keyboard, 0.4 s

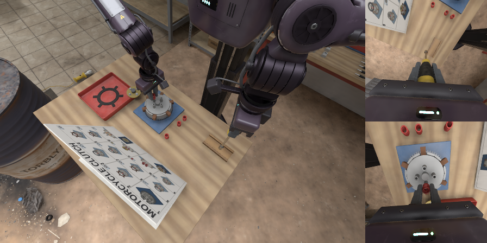R -106 593 447, 0 100 0, -65 0 -76, 19. L 158 397 197, 1 100 0, 35 0 93, 29. Base. Camera 1539, 4 88 47, 100 -4 0

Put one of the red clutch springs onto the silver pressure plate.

R> f2 x18 L> x29
